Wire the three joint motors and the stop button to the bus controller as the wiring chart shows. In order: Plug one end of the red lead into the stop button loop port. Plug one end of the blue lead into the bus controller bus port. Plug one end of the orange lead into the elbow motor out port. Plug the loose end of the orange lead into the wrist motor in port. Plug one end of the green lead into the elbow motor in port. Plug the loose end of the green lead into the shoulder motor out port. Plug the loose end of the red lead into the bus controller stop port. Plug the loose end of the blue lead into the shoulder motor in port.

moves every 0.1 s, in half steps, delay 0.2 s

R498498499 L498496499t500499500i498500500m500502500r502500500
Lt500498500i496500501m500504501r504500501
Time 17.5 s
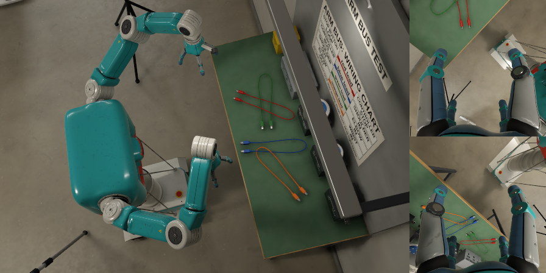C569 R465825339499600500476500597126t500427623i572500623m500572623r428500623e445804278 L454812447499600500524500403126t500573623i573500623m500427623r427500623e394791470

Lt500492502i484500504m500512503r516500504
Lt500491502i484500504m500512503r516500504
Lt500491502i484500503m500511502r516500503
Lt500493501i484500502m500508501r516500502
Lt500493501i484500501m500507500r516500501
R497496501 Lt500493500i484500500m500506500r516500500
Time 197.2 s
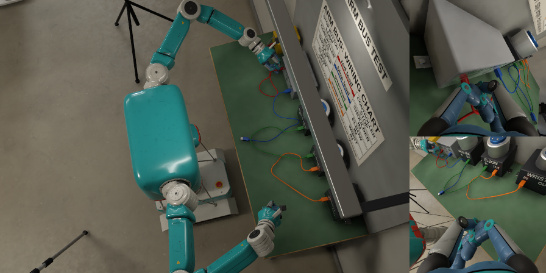C569 R522848307528567569514568428019t500509611i482500573m500541623r513500596e443818236 L539882468568545442534410471020t500491611i483500574m500458623r513500596e441824515

Rt500514480 L477486507t500486481
L476476514t500485480e482478503
Rt500514483 L477468524
L475462532t500486483
Rt500514482 L467456541
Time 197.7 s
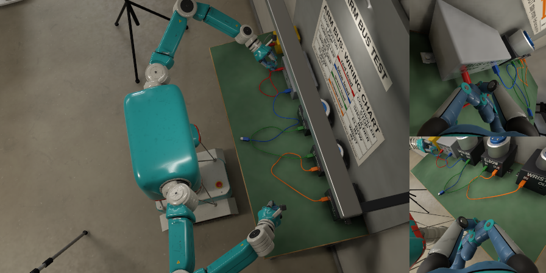C569 R522848307528567569514568428019t500509611i482500573m500541623r513500596e443818236 L535878472568545442534410471019t500491611i483500574m500458623r513500596e436820517

Rt500514481 L461450547t500486482
Rt500514480 L457446549t500486481
L455446550t500486480
Rt500513483 L453444549497498501500t500485479
L452444546494492503500
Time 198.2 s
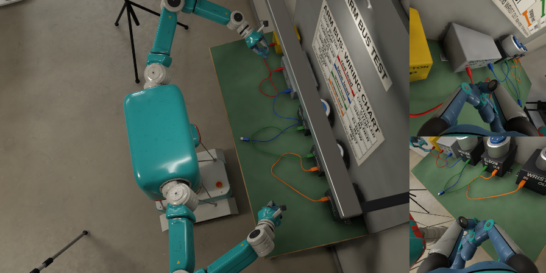C569 R522848307528567569514568428019t500509610i482500573m500541623r513500596e443818236 L524866484568544442534410471020t500492611i483500574m500458623r513500596e421813519

Rt500514482 L451444536487482506500t500486483
Rt500514481 L448442518477468512500
Rt500514480 L454450499470462515500t500486482
L477474475472466516500t500486481
Rt500513483 L496494459477472516500t500486480
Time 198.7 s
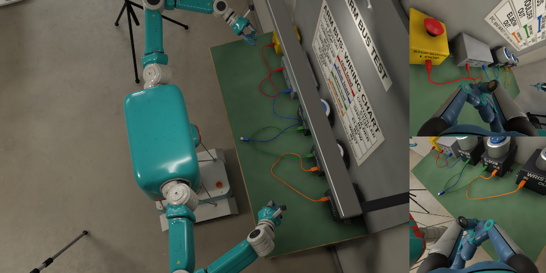C569 R522848308528567569514568428019t500509610i482500573m500541623r513500596e443818236 L512851492576542450544411494020t500492612i483500574m500458623r513500596e400813520

L504502454479474516500
Rt500514482 L504502454481476517500t500486483e513492498
Rt500514481 L506504455484480519500
Rt500514480 L510508459487482518500t500486482
L513506459487482518500t500486481
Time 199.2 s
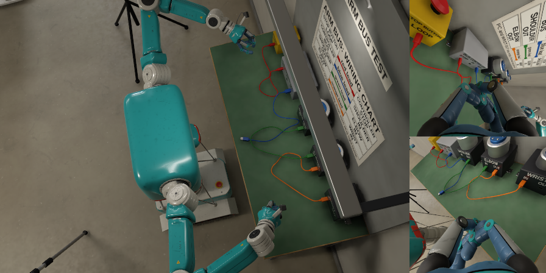C569 R522848307528567569514568428019t500509611i482500573m500541623r513500596e443818236 L512852480580546461556420521020t500491611i483500574m500458623r513500596e402811519

Rt500513483 L514510453489480523500t500486480e548454482
L515514446493480528500e563454476
Rt500514482 L520518442497480533500t500486483e574456472
Rt500514481 L525518434502482540500e592456461
Rt500514480 L528520428509482544500t500486482e606460449
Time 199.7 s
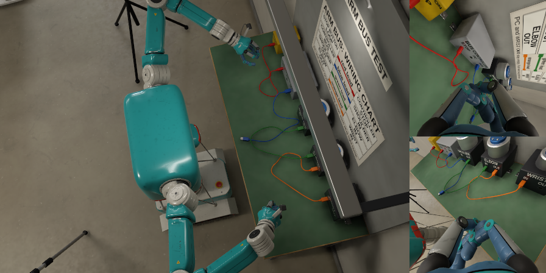C569 R522848308528567569514568428019t500509611i482500573m500541623r513500596e443818236 L517856467573561470568436537019t500491611i483500574m500458623r513500596e416799514

L525520429515484546500t500486481e610462435
Rt500514483 L522518439520488542500t500486480
L516514449519490532500
Rt500514482 L512510460513494521500t500486483
Rt500514481 L507504476507496511500
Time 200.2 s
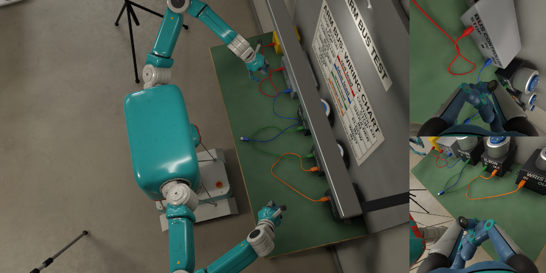C569 R522848307528567569514568428019t500509611i482500573m500541623r513500596e443818236 L522862452549586487582459540019t500491610i483500574m500458623r513500596e439791501

Rt500514480 L504502489t500486482
L501498494t500486481
Rt500513483 Lt500486480
hold
Rt500514482 Lt500486483
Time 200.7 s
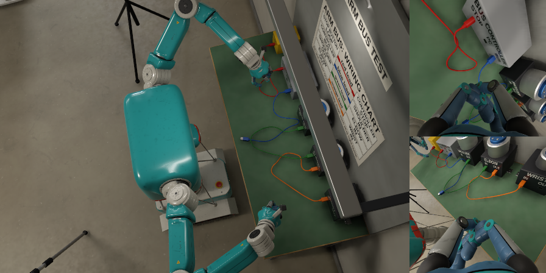C569 R522848307528567569514568428019t500509611i482500573m500541623r513500596e443818236 L524864447543590492584463540019t500491610i483500574m500458623r513500596e447789492

Rt500514481 B500500498
Rt500514480 Lt500486482 B500500487
Lt500486481 B500500470
Rt500513483 L499498497t500486480 B500499453
R498498496 B500498443
R499498497t500514482 Lt500486483 B500496439
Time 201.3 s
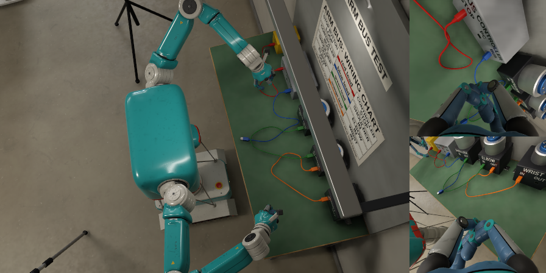C569 R518848302532567567510568427019t500509610i482500573m500541623r513500596e438818235 L527864441543590490586463535019t500491611i483500574m500458623r513500596e451789491

R498498499t500514481 B500495442
Rt500514480 Lt500486482 B500493454
Lt500486481 B500491470
Rt500513483 Lt500486480
R501498503 L498498503t500485479
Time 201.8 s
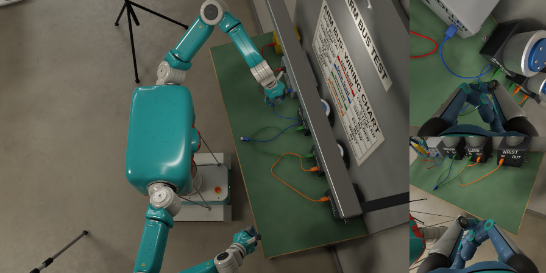C569 R501848284544567560496568427019t500509610i482500573m500541623r513500596e407818235 L538864418540590482591463518020t500492612i483500574m500458623r513500596e475789481

Rt500514482
Rt500514481 L497496501t500486483
Rt500514480
Lt500486482
Rt500514483 Lt500486481
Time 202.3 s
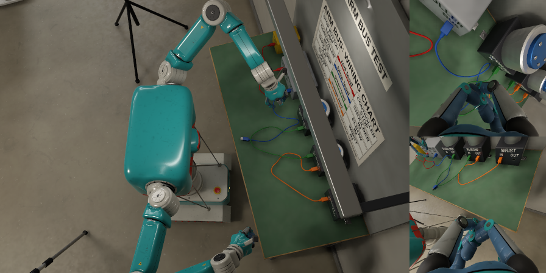C569 R500848284545567559496568427019t500509610i482500573m500541623r513500596e406818235 L538864418540590482591463517020t500491611i483500574m500458623r513500596e475789481

Lt500486480
Rt500514482
Rt500514481 Lt500486483
Rt500514480 L498498499500498500500 B500500500
L494498494501494505500t500486482
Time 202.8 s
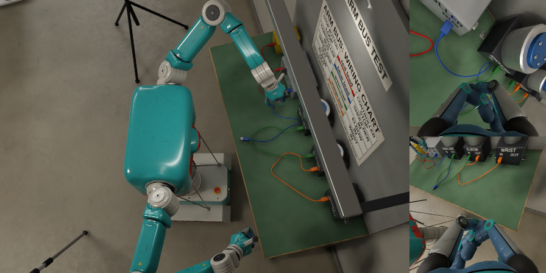C569 R500848284545567559495568427019t500509611i482500573m500541623r513500596e406818235 L537864418540590482591463517019t500491611i483500574m500458623r513500596e475789481

Rt500513483 L485498489502488513500t500486481
L483502481502476520500t500486480
Rt500514482 L480508475503464530500
R499498502t500514481 L471508467505456535500t500486483
Rt500514480 L467510465505454540500
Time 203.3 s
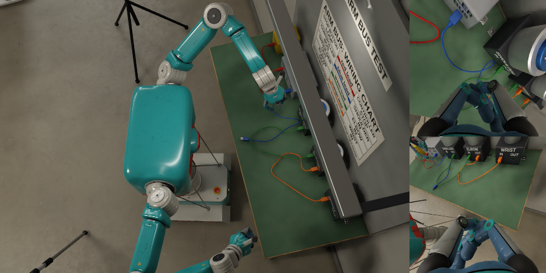C569 R500848283545567559495568427019t500509611i482500573m500541623r513500596e405818235 L534865414529595490591476533019t500491610i483500574m500458623r513500596e478787474

L467512465505452540500t500486482
Rt500513483 L467514465506452541500t500486481
L466514464506452541500t500486480
Rt500514482 L466514466505452540500
Rt500514481 L467516469505452540500t500486483
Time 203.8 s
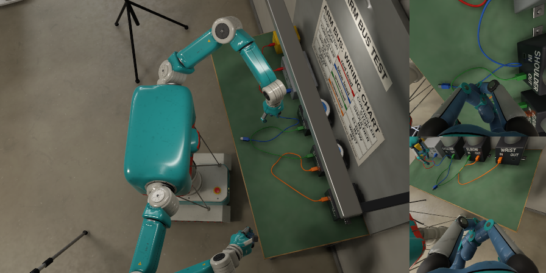C569 R500848284545567559495568427019t500509611i482500573m500541623r513500596e406818235 L525869405493600500572505570019t500491610i483500574m500458623r513500596e486791458

Rt500514480 L465518468504452541500
L464518470504452541500t500486482
Rt500513483 L465520473505452540500t500486481
L466524475505454540500t500486480
Rt500514482 L466526478504458537500t500485479
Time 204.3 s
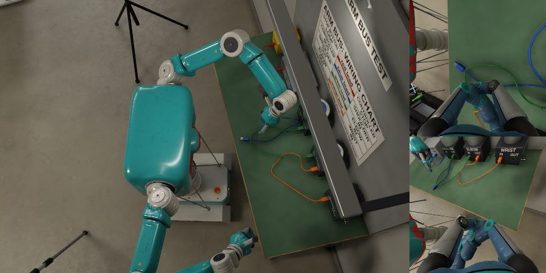C569 R500848284545567559495568427019t500509610i482500573m500541623r513500596e406818235 L515874396458590493528520594020t500492612i483500574m500458623r513500596e492799451

Rt500514481 L470526485505464531500
Rt500514480 L475522492503474523500t500486483
L480514495502484513500e503508502
R498496499t500514483 L489508498500492504500t500486482
R497496498 L494502499499498502500t500486481
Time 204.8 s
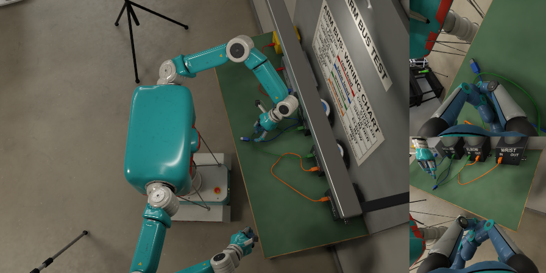C569 R500848284545567559495568427019t500509610i482500573m500541623r513500596e406818235 L507880392440578481495520598020t500491611i483500574m500458623r513500596e496806451

Rt500514482 L497500501t500486480
Rt500514481
Rt500514480 Lt500486483
L495500501
Rt500513483 L479510504t500486482
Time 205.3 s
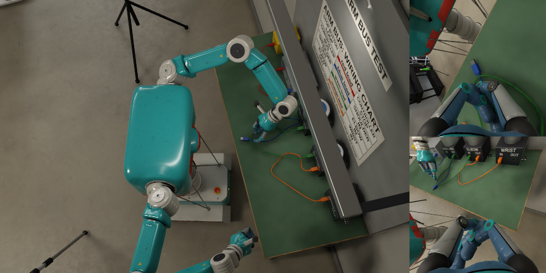C569 R500848283545567559495568427019t500509610i482500573m500541623r513500596e406818235 L507881392440577481494520598019t500491611i483500574m500458623r513500596e496807451

L468520507501502498500t500486481
Rt500514482 L466526506t500486480
Rt500514481 L472524504
Rt500514480 L484514504t500486483
hold
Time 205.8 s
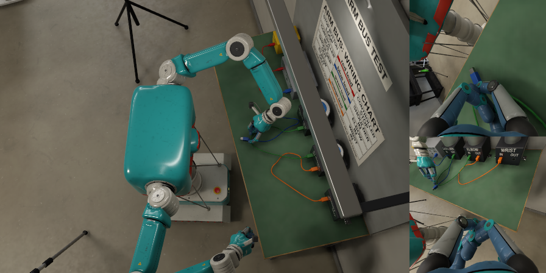C569 R500848284545567559495568427019t500509611i482500573m500541623r513500596e406818235 L500887393440578481495520598019t500491610i483500574m500458623r513500596e495806453

Rt500513483 L498498499t500486482
Lt500486481
Rt500514482 L498500499t500486480
Rt500514481 L493510500
Rt500514480 L491522499499498502500t500486483
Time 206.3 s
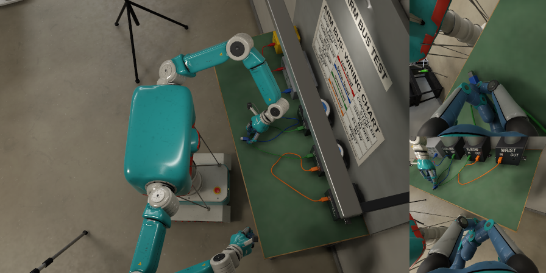C569 R500848284545567559495568427019t500509611i482500573m500541623r513500596e406818235 L499888394440578481495520598019t500491610i483500574m500458623r513500596e496807453

L494526499
Rt500513483 L496524500t500486482
L497512501t500486481
Rt500514482 Lt500486480
Rt500514481 Lt500485479
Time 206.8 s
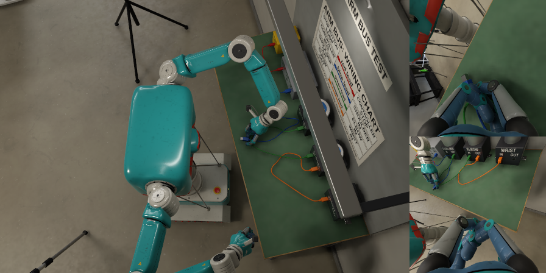C569 R500848284545567559495568427019t500509611i482500573m500541623r513500596e406818235 L498894393439577481494520598020t500492612i483500574m500458623r513500596e497810453

Rt500514480
Lt500486483
Rt500514483 Lt500490489m500504500
L498498499t500488485m500508502
Rt500514482 Lt500486481m500507502
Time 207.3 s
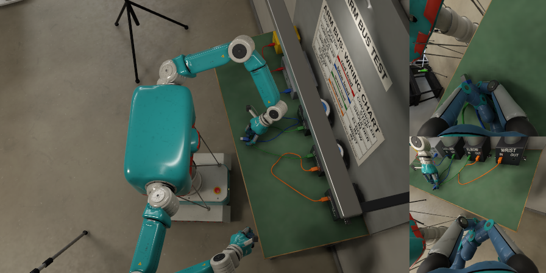C569 R500848284545567559495568427019t500509611i482500573m500541623r513500596e406818235 L498893393439577481494520598019t500492612i483500574m500459623r513500596e497810453

Rt500514481 Lt500485479m500515497
Rt500514480 Lt500485479
Lm500513497
Rt500513483 Lt500486483m500510498
Lt500486482
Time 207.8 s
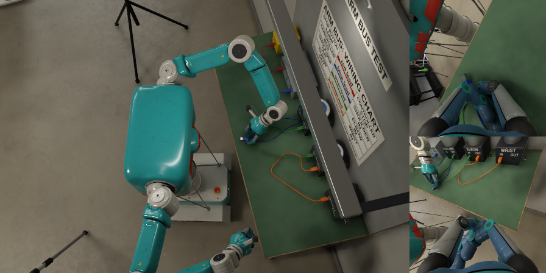C569 R500848284545567559495568427019t500509610i482500573m500541623r513500596e406818235 L498893393440577480494520598011t500491610i483500574m500467623r513500596e497810453

Rt500514482
Rt500514481
Rt500514480 Lt500486481m500509498
Lt500486483
Rt500513483
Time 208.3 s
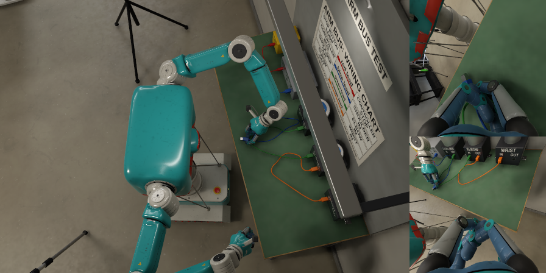C569 R500848284545567559495568427019t500509610i482500573m500541623r513500596e406818235 L498893393439577480494521598010t500491611i483500574m500467623r513500596e497810453

Lt500486482
Rt500514482 Lt500486481
Rt500514481 L493498505t500485480
Rt500514480 L486492508
L472478516t500486483
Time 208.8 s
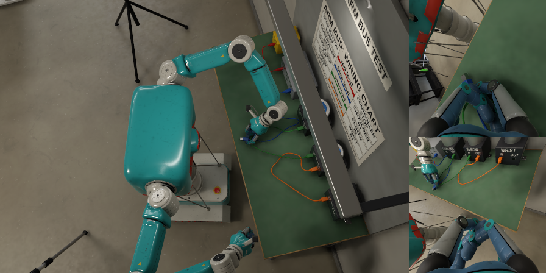C569 R500848283545567559495568427019t500509611i482500573m500541623r513500596e406818235 L498893393439577480494520598010t500491611i483500574m500467623r513500596e497810453

Rt500513483 L459464527500502500500
L453452537500510500500t500486482
Rt500514482 L452444546500524500500t500486481
Rt500514481 L453440549500538500500t500485480
Rt500514480 L456440548501550503500t500485479
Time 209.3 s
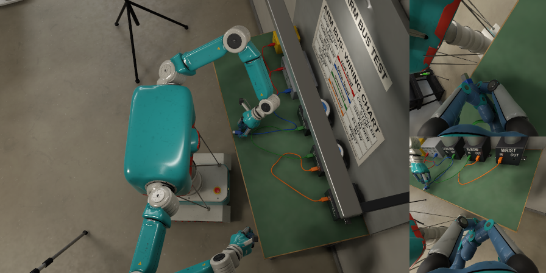C569 R500848284545567559495568427019t500509611i482500573m500541623r513500596e406818235 L488884402438577485502520598010t500492612i483500574m500469623r513500596e491800461

L459438550501558503500
Rt500514483 L463438552502562501500t500486482
L467436553502562501500
Rt500514482 L472436556501560503500
Rt500514481 L492436553501560503500t500486481e473470507
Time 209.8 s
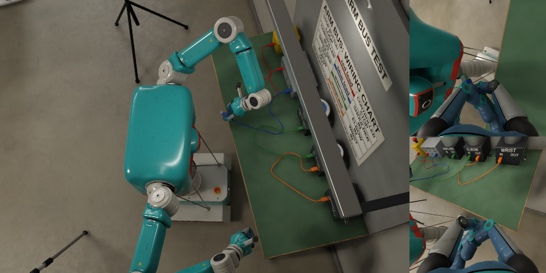C569 R500848284545567559495568427019t500509611i482500573m500541623r513500596e406818235 L477867416439577519551520584010t500492611i483500574m500468624r513500596e484791464

Rt500514480 L516440549501560503500t500485479e481478501
L544460528502560501500e500494484
R500498500t500513483 L569486505502560501500t500486482e520510461
L580508486502560501500e532522445
Rt500514482 L580520475501560503500e525516434
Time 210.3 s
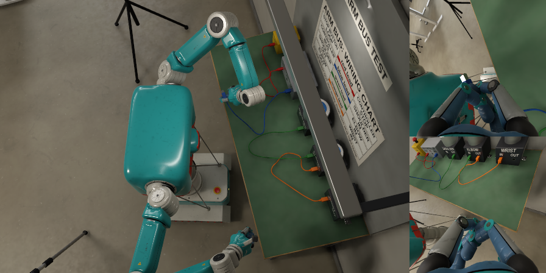C569 R500848284545567559495568427019t500509610i482500573m500541623r513500596e406818235 L485856427457576549587522544010t500492611i483500574m500468624r513500596e482787462

Rt500514481 L577526471501560503500t500485481e518512429
Rt500514480 L574530469500560500500e511508430
L572532468500560500500t500486483e509510438
Rt500513483 L572534468500560500500e510518450
L570536467500562500500t500486482
